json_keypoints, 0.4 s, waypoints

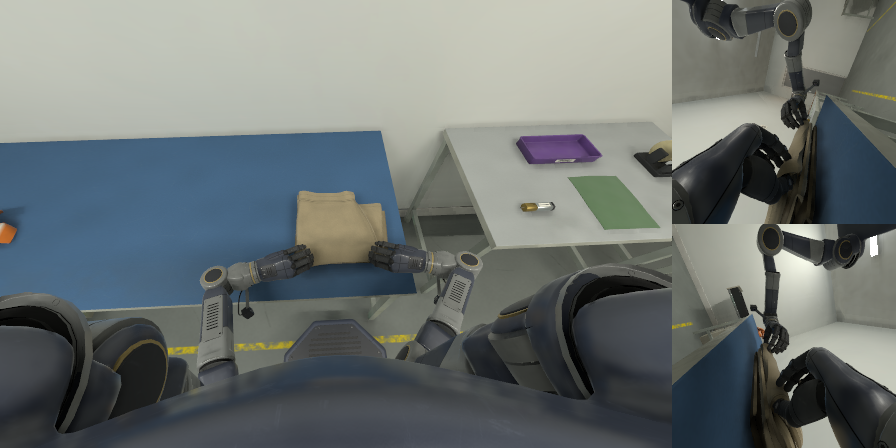R 343 -137 265, 53 62 -58, -26 77 59, 15, tips 15 32 124, 21 62 125, 4 62 125, -13 62 121, -28 64 109. L 343 75 266, 54 -62 -57, 24 76 -60, 15, tips 13 -33 123, 21 -63 125, 4 -63 125, -13 -63 121, -28 -65 109. Base. Head -3 60. Camera 97 -4 905, 50 -2 -87, -5 -100 0
{"right": {"points": [279.4, -211.7, 334.1, 347.1, -150.3, 254.4, 337.9, -123.6, 274.9], "thumb": [14.9, 32.3, 124.1], "index": [21.4, 62.0, 125.5], "middle": [4.4, 62.4, 125.5], "ring": [-12.9, 62.1, 121.3], "little": [-28.0, 63.8, 109.1]}, "left": {"points": [277.2, 149.0, 333.7, 346.8, 87.9, 255.3, 338.4, 61.4, 276.2], "thumb": [13.1, -33.2, 123.3], "index": [21.2, -63.2, 125.3], "middle": [4.1, -62.8, 124.8], "ring": [-12.7, -63.1, 121.2], "little": [-28.0, -65.0, 109.2]}, "base": [0.0, 0.0, 0.000], "head": [-0.051, 1.051]}

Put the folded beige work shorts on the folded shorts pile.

{"right": {"points": [278.3, -206.8, 337.6, 349.6, -155.1, 250.7, 333.7, -108.9, 286.1], "thumb": [15.9, 12.5, 123.7], "index": [21.1, 71.3, 125.3], "middle": [4.2, 71.5, 125.5], "ring": [-12.9, 71.8, 121.3], "little": [-27.9, 73.3, 109.2]}, "left": {"points": [276.3, 144.9, 335.5, 349.0, 94.5, 248.7, 334.2, 47.1, 286.2], "thumb": [18.2, -11.0, 124.1], "index": [21.2, -71.2, 125.2], "middle": [4.1, -71.1, 125.0], "ring": [-12.7, -71.5, 121.3], "little": [-27.8, -73.6, 109.2]}, "base": [0.0, 0.2, 0.000]}
